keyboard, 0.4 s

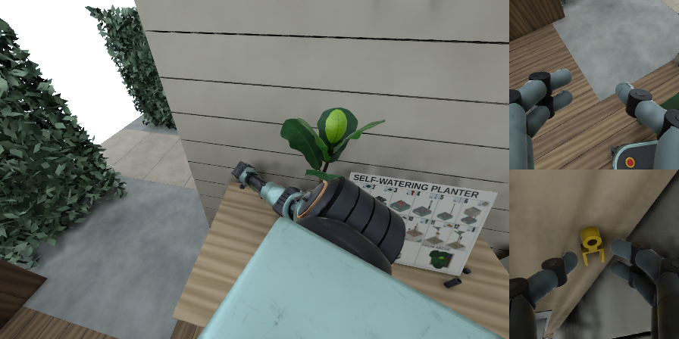R 54 759 634, 47 85 24, -15 -19 97, 31, tips 0 -24 146, 12 24 147, -12 23 146. L -349 646 -138, -60 63 49, 69 11 71, 42, tips 0 30 146, 12 -29 147, -12 -29 146. Base. Head -56 43. Camera 1601, 0 69 73, 100 0 0

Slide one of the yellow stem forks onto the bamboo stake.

R> d7 f18 w3 x1
